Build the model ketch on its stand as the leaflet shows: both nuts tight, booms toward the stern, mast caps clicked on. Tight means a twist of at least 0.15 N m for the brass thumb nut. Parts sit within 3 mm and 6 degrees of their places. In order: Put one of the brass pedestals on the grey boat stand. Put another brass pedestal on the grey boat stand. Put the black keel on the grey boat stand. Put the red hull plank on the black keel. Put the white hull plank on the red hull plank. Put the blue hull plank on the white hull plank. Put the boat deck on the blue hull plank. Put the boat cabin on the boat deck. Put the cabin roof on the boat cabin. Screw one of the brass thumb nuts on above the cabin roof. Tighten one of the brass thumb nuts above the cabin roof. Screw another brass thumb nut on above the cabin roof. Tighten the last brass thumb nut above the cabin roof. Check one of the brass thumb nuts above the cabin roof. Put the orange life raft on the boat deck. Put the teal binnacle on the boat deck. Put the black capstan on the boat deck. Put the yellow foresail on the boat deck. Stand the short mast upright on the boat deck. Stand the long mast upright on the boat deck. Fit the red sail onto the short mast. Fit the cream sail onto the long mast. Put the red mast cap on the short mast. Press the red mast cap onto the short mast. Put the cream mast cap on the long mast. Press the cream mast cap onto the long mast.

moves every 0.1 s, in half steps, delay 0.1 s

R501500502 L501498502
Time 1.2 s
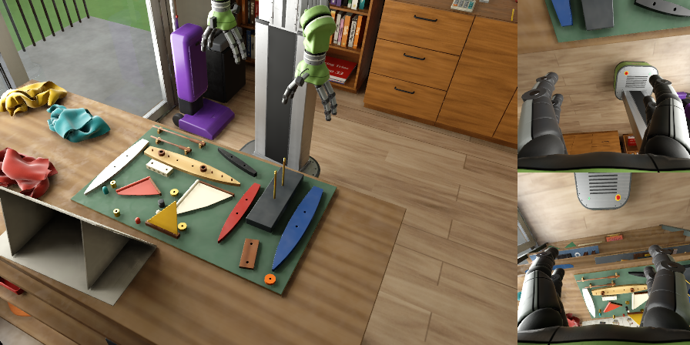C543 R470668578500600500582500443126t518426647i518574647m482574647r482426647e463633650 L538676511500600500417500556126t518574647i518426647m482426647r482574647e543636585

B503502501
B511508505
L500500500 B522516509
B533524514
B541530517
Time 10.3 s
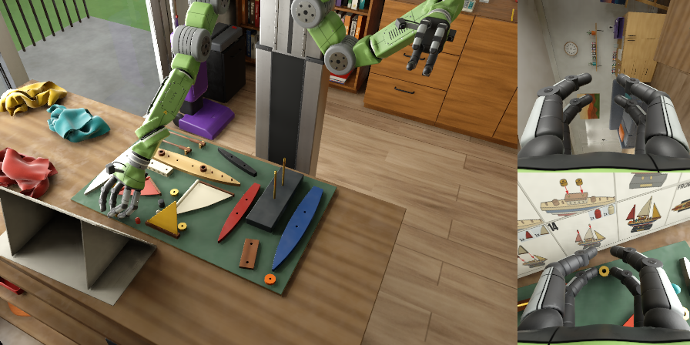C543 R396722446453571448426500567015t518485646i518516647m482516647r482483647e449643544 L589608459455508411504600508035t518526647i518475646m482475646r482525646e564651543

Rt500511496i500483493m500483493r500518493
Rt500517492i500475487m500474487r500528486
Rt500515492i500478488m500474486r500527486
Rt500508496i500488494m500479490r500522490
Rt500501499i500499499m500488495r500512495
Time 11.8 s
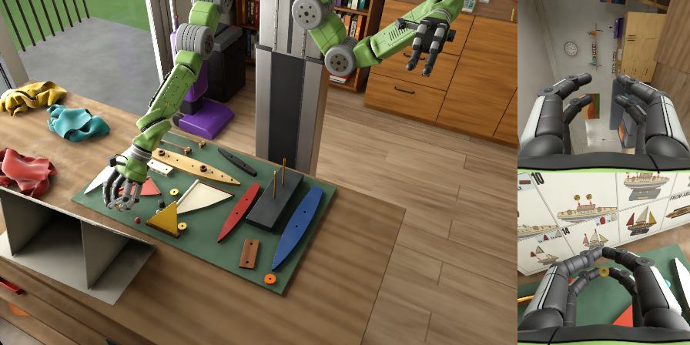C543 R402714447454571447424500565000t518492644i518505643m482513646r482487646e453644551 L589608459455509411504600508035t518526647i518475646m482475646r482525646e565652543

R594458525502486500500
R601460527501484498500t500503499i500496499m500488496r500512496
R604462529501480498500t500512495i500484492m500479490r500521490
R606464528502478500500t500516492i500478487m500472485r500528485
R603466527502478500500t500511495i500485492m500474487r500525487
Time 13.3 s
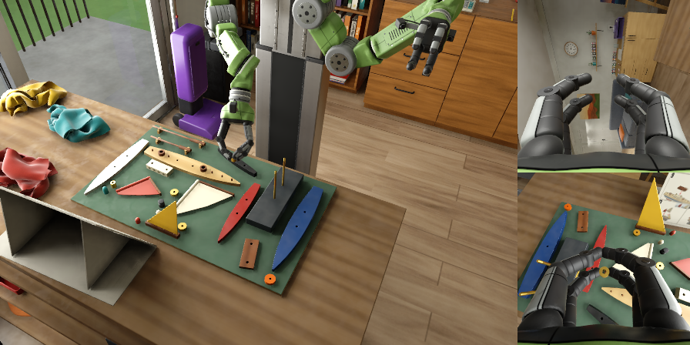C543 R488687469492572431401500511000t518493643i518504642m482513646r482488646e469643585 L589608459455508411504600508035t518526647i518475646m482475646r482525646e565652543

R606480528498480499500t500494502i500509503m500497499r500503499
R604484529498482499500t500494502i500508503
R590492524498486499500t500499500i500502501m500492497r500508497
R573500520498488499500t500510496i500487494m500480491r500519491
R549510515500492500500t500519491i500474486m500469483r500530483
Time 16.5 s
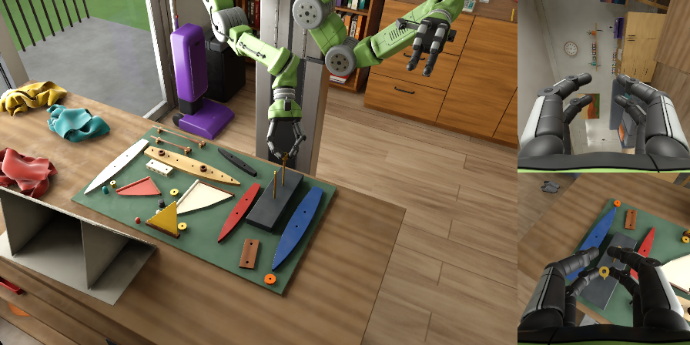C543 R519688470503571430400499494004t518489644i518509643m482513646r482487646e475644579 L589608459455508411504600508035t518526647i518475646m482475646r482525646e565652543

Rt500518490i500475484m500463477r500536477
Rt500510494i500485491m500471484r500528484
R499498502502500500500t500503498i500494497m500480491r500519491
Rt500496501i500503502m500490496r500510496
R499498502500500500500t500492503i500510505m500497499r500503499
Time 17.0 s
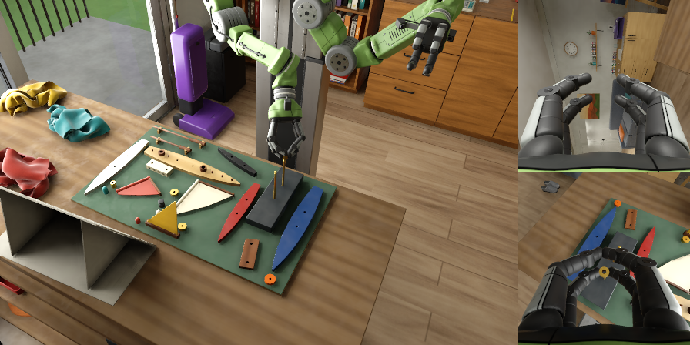C543 R519688470503571430400499494000t518492642i518504641m482513646r482488646e476644579 L589608459455508411504600508035t518526647i518475646m482475646r482525646e565652543

R499500502
Rt500503499i500496498m500486494r500514494
Rt500517492i500477487m500471485r500528485
Rt500524486i500467478m500462476r500538476
Rt500517490i500477485m500464478r500536478
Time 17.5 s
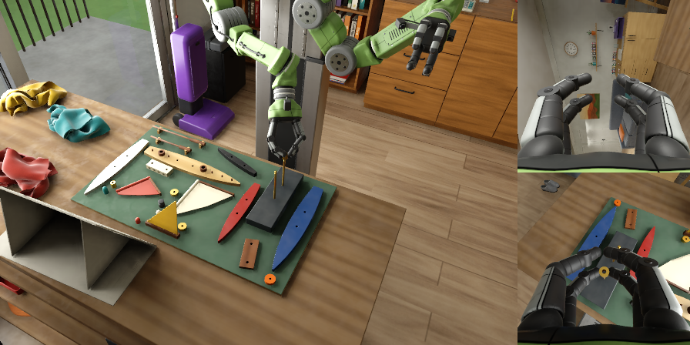C543 R519688470503571430400499494000t518493642i518503641m482512645r482488646e476644579 L589608459455508411504600508035t518526647i518475646m482475646r482525646e565652543

Rt500510495i500486492m500473485r500528485
Rt500503499i500496498m500481492r500519492
Rt500496502i500505503m500491497r500509497
Rt500492502i500511504m500497499r500503499
Rt500493502
Rt500504499i500495498m500485494r500515494
Rt500517492i500478488m500472485r500528485
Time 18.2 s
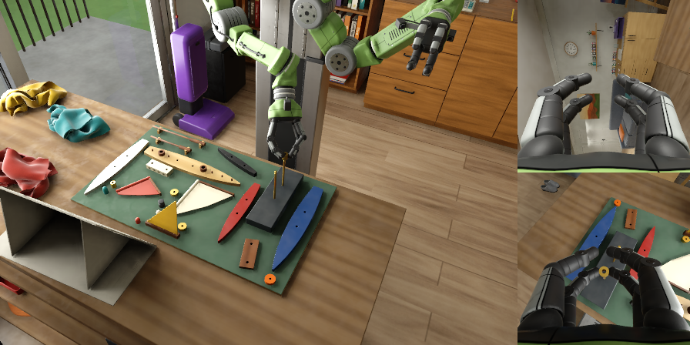C543 R519688470503571430400499494008t518487644i518511644m482513646r482487646e476644579 L589608459455508411504600508035t518526647i518475646m482475646r482525646e565652543

Rt500524487i500467479m500462476r500538476
Rt500516491i500478486m500465478r500535478
Rt500509496i500487493m500474486r500527486
Rt500502499i500497499m500483492r500518492
Rt500495502i500506503m500492497r500508497
Rt500492503i500511504m500497499r500503499
Ri500509504
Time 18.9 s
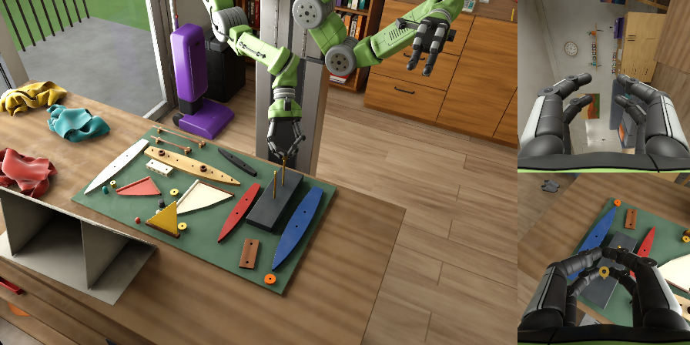C543 R519688470503571430400499494004t518488644i518508643m482514646r482487646e476644579 L589608459455508411504600508035t518526647i518475646m482475646r482525646e565652543

R499498502500500498500t500503498i500496498m500487494r500513494
R499500502497500497500t500517492i500478488m500473486r500527486
R499506502t500525486i500467478m500462475r500538475
R499510502t500517491i500477485m500464478r500536478
R499510502t500509495i500486492m500473485r500528485
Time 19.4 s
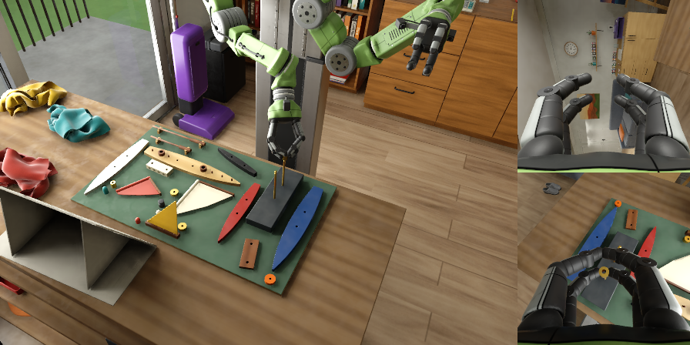C543 R519689470504570429400501494000t518494642i518504640m482512645r482488645e475644579 L589608459455508411504600508035t518526647i518475646m482475646r482525646e565652543

R497512505t500502499i500495498m500482492r500519492
R497512505t500496502i500504503m500491497r500509497
Rt500492503i500510505m500497500r500503499
hold
Rt500503499i500496498m500487495r500513495
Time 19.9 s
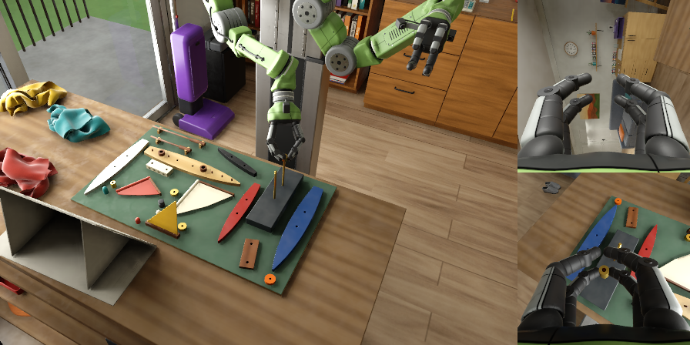C543 R519691470504571429400500494009t518486645i518511645m482514646r482487646e475645580 L589608459455508411504600508035t518526647i518475646m482475646r482525646e565652543

Rt500516492i500479488m500473486r500527486
Rt500524487i500468479m500462476r500537476
R498492500t500517490i500477485m500464478r500535478
R498484500t500509495i500487492m500473485r500527485
R499484502t500502499i500496498m500482492r500518492
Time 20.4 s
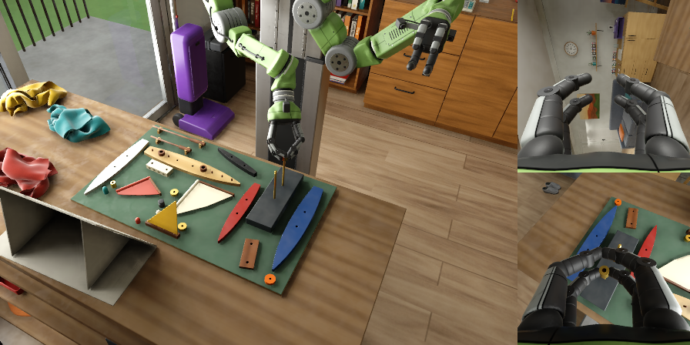C543 R519689470504571429400500494000t518493642i518503641m482513646r482488645e475644580 L589608459455508411504600508035t518526647i518475646m482475646r482525646e565652543

Rt500495502i500505503m500491497r500508497
Rt500492503i500511505m500497499r500503499
Ri500509504
Rt500503499i500497499m500488495r500512495
Rt500516493i500479489m500474487r500526487
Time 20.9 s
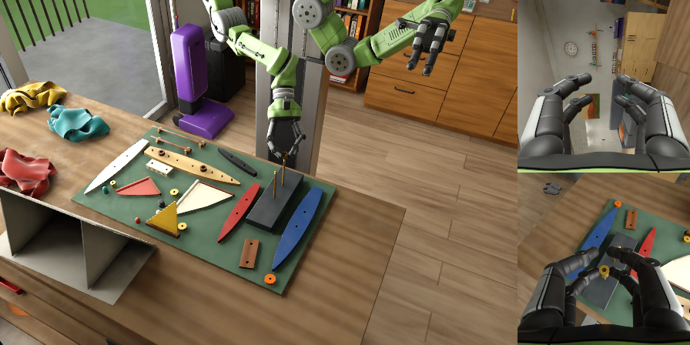C543 R519688470504571429400500494009t518487645i518511645m482514646r482487646e475644580 L589608459455508411504600508035t518526647i518475646m482475646r482525646e565652543

Rt500524486i500467478m500462475r500537476
Rt500518489i500475482m500463476
Rt500511494i500484490m500470483r500529483
Rt500504498i500493497m500479490r500521490
Rt500497501i500502502m500488496r500511496
Rt500491503i500511504m500497499r500503499
Ri500510504r500503499
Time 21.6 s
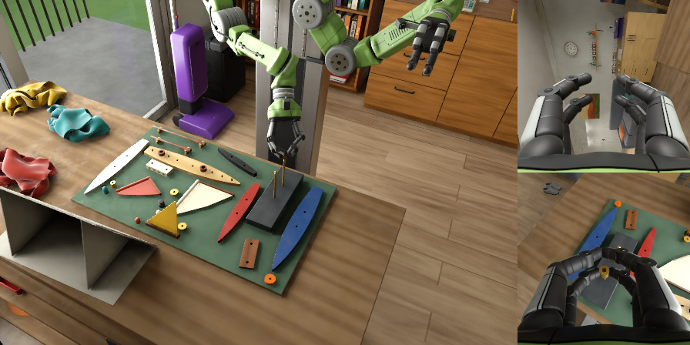C543 R519688470504571429400500494000t518491643i518505642m482513646r482487646e475644580 L589608459455508411504600508035t518526647i518475646m482475646r482525646e565652543

Rt500500501i500501500m500490496r500509496
Rt500514494i500482491m500476488r500524488
Rt500524487i500468480m500464477r500536478
Rt500520488i500473482m500463476r500537476
Rt500514492i500481488m500467481r500532481
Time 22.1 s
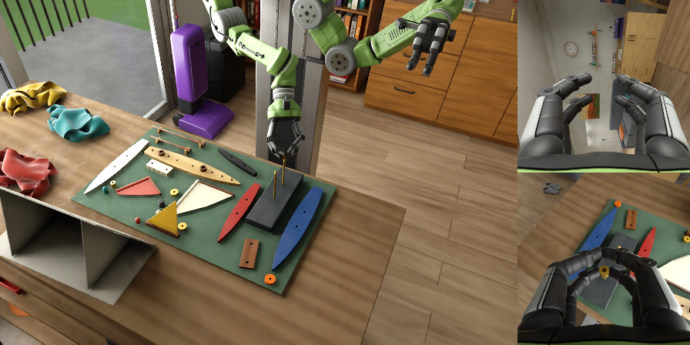C543 R519688470504571429400500494000t518493642i518503640m482513645r482488645e475644580 L589608459455508411504600508035t518526647i518475646m482475646r482525646e565652543

R499498504492500500500t500508496i500490495m500475488r500524488
R499498506481500498500t500501500i500499500m500484494r500515494
R500500508477500497500t500494502i500508504m500494498r500505498
R498504507479500499500t500492503i500510504m500496499r500503499
R499502504487500499500t500495502i500507503m500495498r500505499
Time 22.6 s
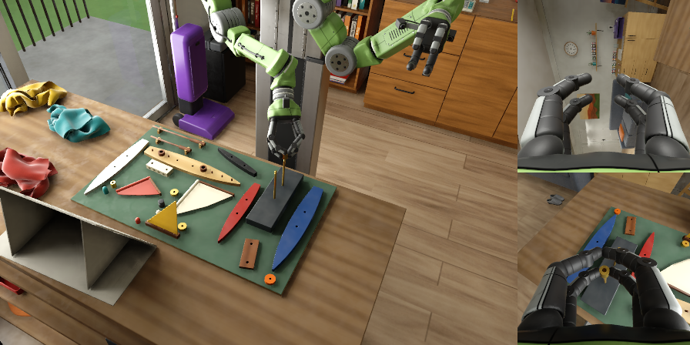C543 R519688470505561421400501495002t518489643i518507643m482514646r482487646e472647585 L589608459455508411504600508035t518526647i518475646m482475646r482525646e565652543

Rt500508496i500489494m500481491r500519491
Rt500520489i500473484m500468481r500532481
Rt500523487i500469480m500462476r500538475
Rt500514493i500481489m500467481r500532481
Rt500507497i500490495m500476488r500524488
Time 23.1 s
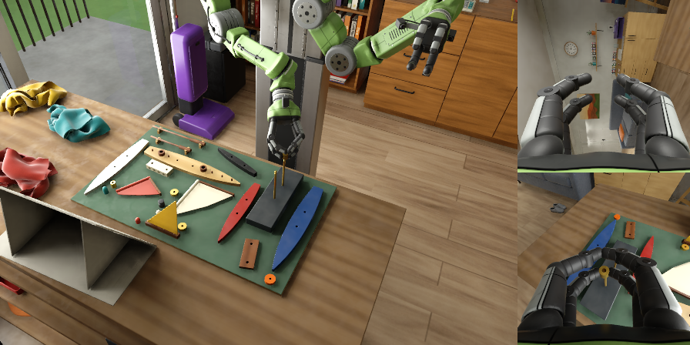C543 R519688471505558419400501494000t518493642i518504641m482512645r482488645e472648585 L589608459455508411504600508035t518526647i518475646m482475646r482525646e565652543

Rt500500499i500499500m500485494r500515494
Rt500493503i500509504m500495499r500505499
Rt500492503i500511504m500497499r500503499
Rt500495503i500508504
Rt500509497i500489496m500482492r500518492
Rt500521489i500472484m500468482r500532482
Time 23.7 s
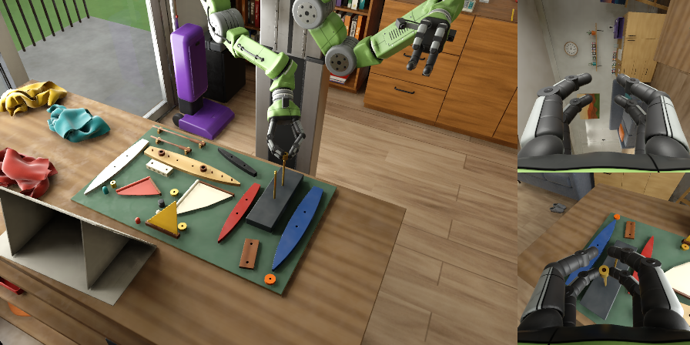C543 R519688471505558419400501494006t518488645i518510644m482513646r482487646e472648585 L589608459455508411504600508035t518526647i518475646m482475646r482525646e565652543

Rt500524487i500468479m500462476r500538476
R499500502498500500500t500514492i500480487m500468481r500532481
R499500502498500499500t500507496i500490494m500476488r500524488
R499500502498500499500t500499500i500499500m500486494r500514494
R499504502t500493503i500508504m500495499r500504499
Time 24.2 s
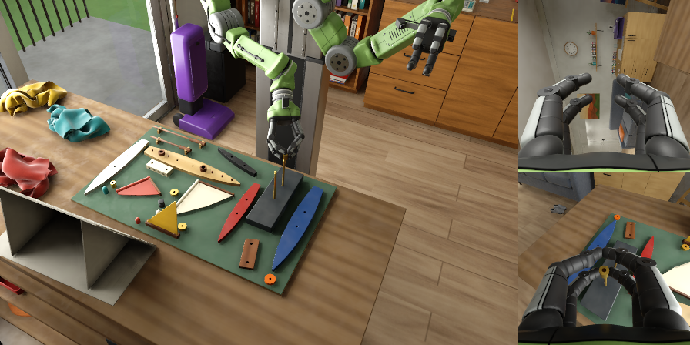C543 R519688471505557418400501495000t518493642i518504641m482513646r482488646e472648585 L589608459455508411504600508035t518526647i518475646m482475646r482525646e565652543

R499508502t500492503i500510504m500497499r500503499
R497512503t500498501i500503501m500491497r500509497
R499512502t500511495i500486493m500479490r500521490
Rt500521489i500473484m500467481r500532481
Rt500519489i500474483m500465478r500534478
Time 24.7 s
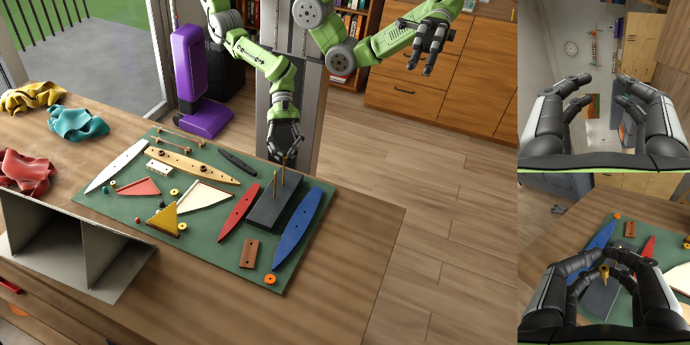C543 R519691471505557418400501495000t518493642i518504641m482513646r482488645e472649585 L589608459455508411504600508035t518526647i518475646m482475646r482525646e565652543

R498500500t500510495i500485492m500472485r500527486
Rt500503499i500495498m500481492r500517493
Rt500496502i500504503m500491497r500508498
Rt500493503i500510504m500497499r500503499
R500498500i500509503r500503499
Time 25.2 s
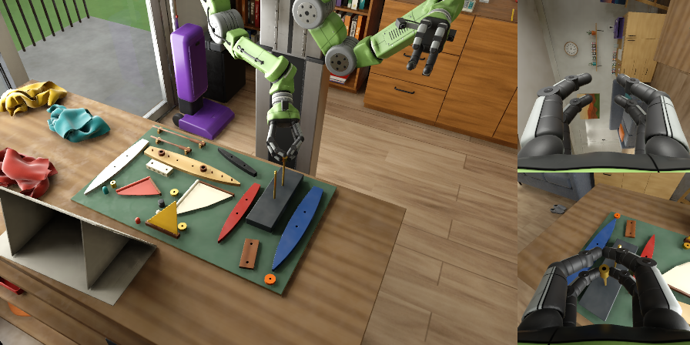C543 R519691471505557418400501494002t518489644i518507643m482514646r482487646e472649585 L589608459455508411504600508035t518526647i518475646m482475646r482525646e565652543

R500488500t500501499i500499499m500490496r500509496
R498482500t500512495i500484492m500478490r500521490
R498486500t500520489i500472484m500467481r500532481
Rt500518490i500476485m500465479r500534479
Rt500509495i500486492m500474486r500526486
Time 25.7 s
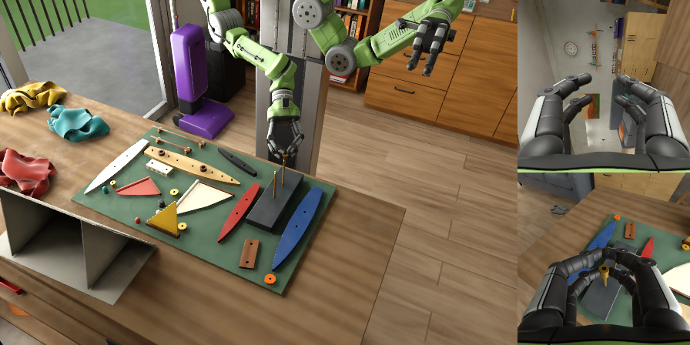C543 R519688471505557418400501495000t518493642i518504641m482513646r482488645e472648585 L589608459455508411504600508035t518526647i518475646m482475646r482525646e565652543

Rt500502499i500496499m500483493r500517493
Rt500495502i500506503m500493498r500507498
Rt500493503i500510504m500497499r500503499
Ri500508503
Rt500501500i500501500m500492497r500507497
Rt500511495i500485493m500480491r500520491
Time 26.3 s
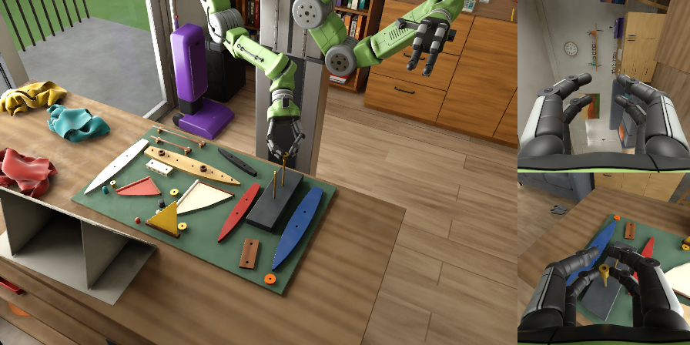C543 R519688471505557418400501494006t518488645i518510644m482514646r482487646e472648585 L589608459455508411504600508035t518526647i518475646m482475646r482525646e565652543

Rt500520490i500473485m500468482r500531483
Rt500517490i500475485m500467480r500533480
Rt500509495i500486492m500474486r500525486
Rt500502499i500496499m500483493r500516493
Rt500495502i500506503m500493498r500506498
Rt500493503i500509504m500497499r500503499
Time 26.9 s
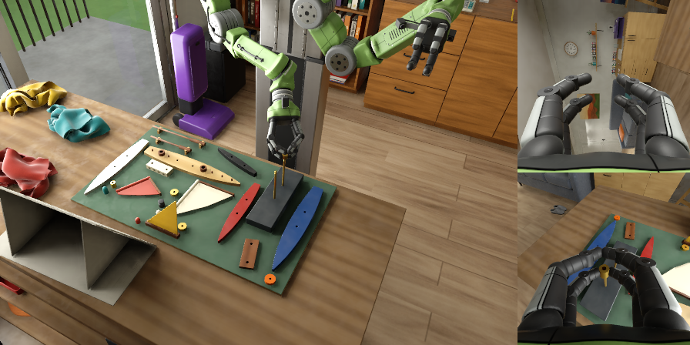C543 R519688471505557418400501494000t518491643i518505642m482513646r482487646e472648585 L589608459455508411504600508035t518526647i518475646m482475646r482525646e565652543

R499498504492500500500t500495502
R498498507479500499500t500504499i500496498m500487495r500513495
R498500509470500497500t500514493i500481490m500476488r500524488
R499502506470500497500t500519490i500474485m500468482r500531482
R499504504479500499500t500512494i500483491m500472485r500528485
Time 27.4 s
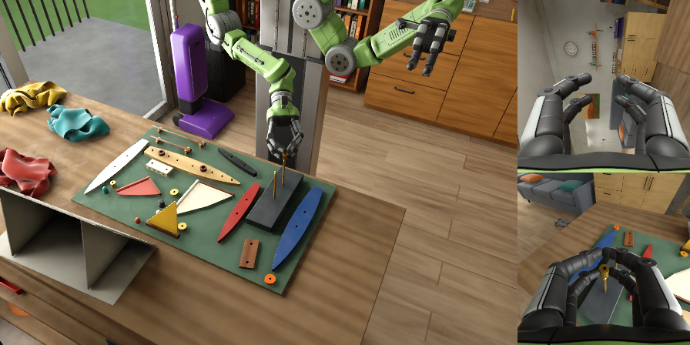C543 R519688471506542409400501494000t518493642i518504641m482513646r482488646e469652589 L589608459455508411504600508035t518526647i518475646m482475646r482525646e565652543

R499502504t500504498i500494497m500481491r500518492
Rt500497501i500503502m500491497r500509497
Rt500493503i500509504m500497499r500503500
Rt500494502r500503499
Rt500499500i500501500m500491497r500508497
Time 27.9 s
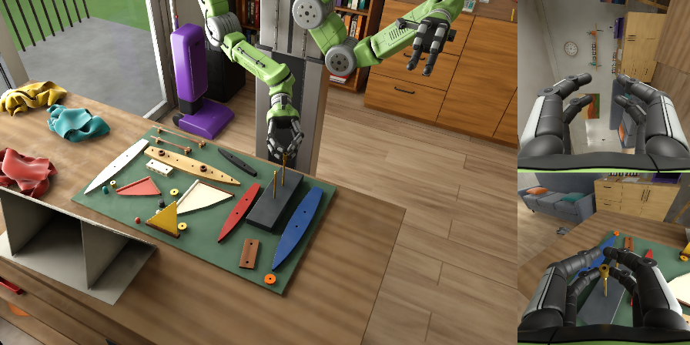C543 R519689472505538408400501494007t518487645i518510645m482514647r482487647e469653590 L589608459455508411504600508035t518526647i518475646m482475646r482525646e565652543

Rt500510495i500487493m500481491r500519491
Rt500518491i500476486m500471484r500529484
Rt500517491i500477486m500468481r500532481
Rt500510495i500486492m500474486r500526486
Rt500503499i500495498m500483492r500517492
Rt500496502i500505503m500493498r500507498
Rt500493503i500509504m500497499r500503499
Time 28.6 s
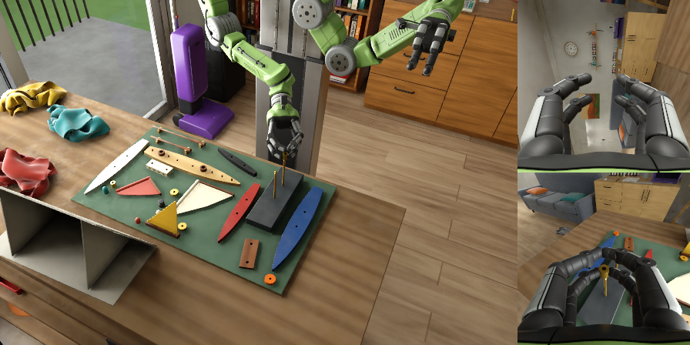C543 R519688472505538408400501494000t518492643i518504642m482513646r482488646e469653590 L589608459455508411504600508035t518526647i518475646m482475646r482525646e565652543

hold
Rt500501499i500499499m500490496r500510496
Rt500512495i500484492m500479490r500521490
Rt500520490i500473485m500468482r500532482
Rt500516491i500477486m500467481r500532481
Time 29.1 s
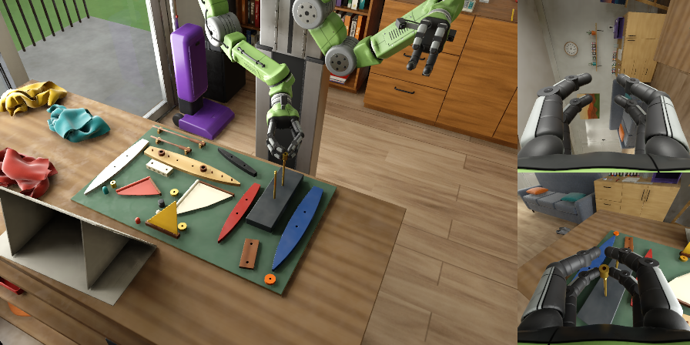C543 R519688472505538408400501494000t518493643i518504642m482513646r482488646e469653590 L589608459455508411504600508035t518526647i518475646m482475646r482525646e565652543

Rt500509495i500487493m500474487r500525487
R500500500498500499500t500502499i500496498m500484493r500516493
R500502500t500495502i500506503m500494498r500506498
R500504502t500493502i500509504m500497499r500503499
R499508502
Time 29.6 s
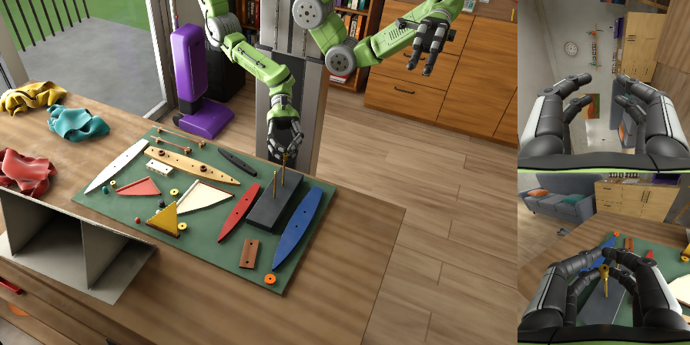C543 R519689471506537407400501494006t518487644i518510644m482514646r482487646e469654590 L589608459455508411504600508035t518526647i518475646m482475646r482525646e565652543

R499512502t500504499i500495498m500487495r500513495
R499510502t500515493i500480489m500474487r500525487
Rt500523488i500469480m500463477r500536477
Rt500516491i500478486m500466480r500533480
R499502502t500508496i500488494m500474487r500524488
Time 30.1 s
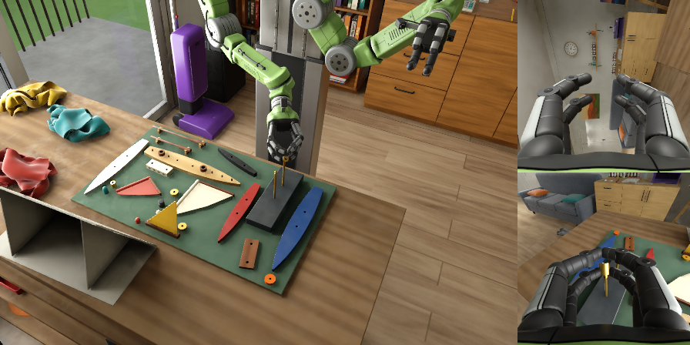C543 R519691471506537407400501494000t518493642i518503641m482514646r482489645e469654590 L589608459455508411504600508035t518526647i518475646m482475646r482525646e565652543

Rt500501499i500497499m500483493r500514494
Rt500494502i500507503m500493498r500505499
Rt500493503i500510504m500496499r500502500
R500494502t500495502i500507503m500494498r500504499
R500484500t500507497i500491496m500481492r500516493
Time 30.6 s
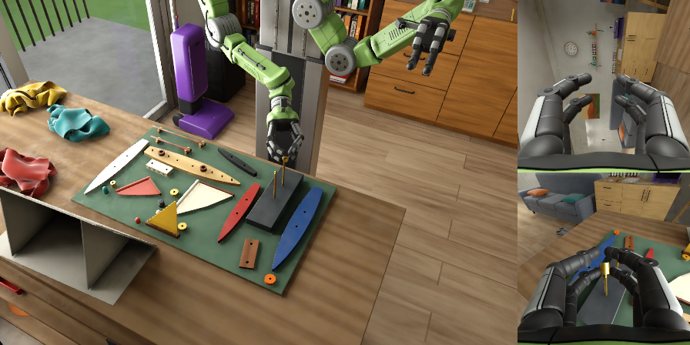C543 R519690472506537407400501494009t518486645i518511645m482515647r482488646e469654590 L589608459455508411504600508035t518526647i518475646m482475646r482525646e565652543

R500484500t500518491i500476486m500470484r500528484
R499492502t500520489i500473483m500466480r500532480
R499496502t500513493i500482489m500469482r500531482
Rt500506497i500491495m500477489r500522489
Rt500499501i500500501m500487495r500512495
Rt500492503i500510504m500497499r500502499
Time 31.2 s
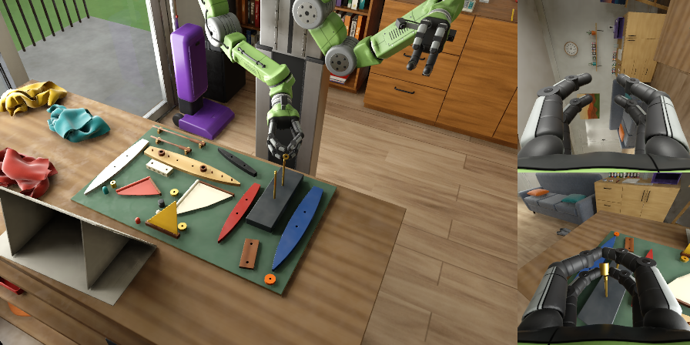C543 R519688471506537407400501494000t518493642i518504641m482513646r482488646e469654590 L589608459455508411504600508035t518526647i518475646m482475646r482525646e565652543

Rr500503499
Rt500496501i500506502m500495498r500505498
Rt500509496i500489495m500482492r500518492
Rt500520490i500474485m500469483r500530483
Rt500523487i500469480m500462476r500537476
